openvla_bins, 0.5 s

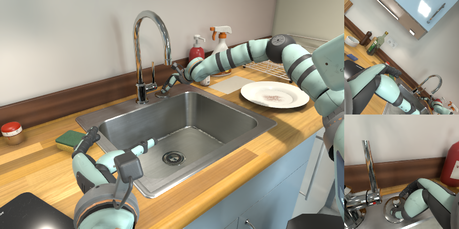R -35 -109 1086, -69 64 33, -3 -48 88, 19, tips 13 17 105, 13 62 105, 5 36 63. L -76 35 376, 36 -45 82, 93 9 -36, 81, tips 13 10 103, 18 -89 104, 3 -89 105. Camera 631, -3 -87 -49

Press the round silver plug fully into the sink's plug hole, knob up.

126 130 129 128 128 128 45 128 132 128 128 125 128 128 128 128 128 128 128 128 128 128 255 128 128 128 128 128 128 128 128 128
